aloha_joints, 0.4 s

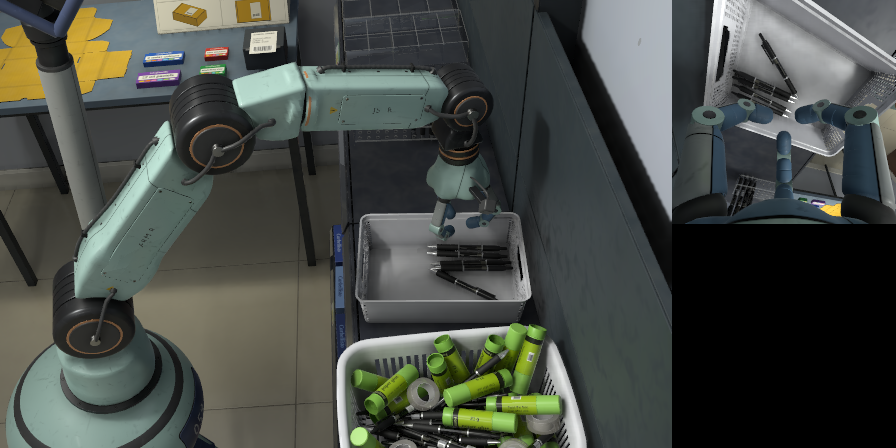R joints -15 27 70 -2 76 -156, 547 146 131, 1 -1 -100, -99 13 -1, 28, tips 0 -22 133, 19 11 133, -19 11 133. Torso joints 293. Base. Camera 434 -744 1012, -7 72 -69, 100 1 -8
[-0.269, 0.478, 1.223, -0.039, 1.323, -2.731, 0.20, 0.000, -0.022, 0.133, 0.019, 0.011, 0.133, -0.019, 0.011, 0.133, 0.293, 0.000, 0.000, 0.000]

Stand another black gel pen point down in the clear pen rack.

[-0.233, 0.545, 1.250, -0.034, 1.238, -2.716, 0.14, 0.000, -0.018, 0.131, 0.013, 0.008, 0.130, -0.012, 0.008, 0.130, 0.293, 0.000, 0.000, 0.000]
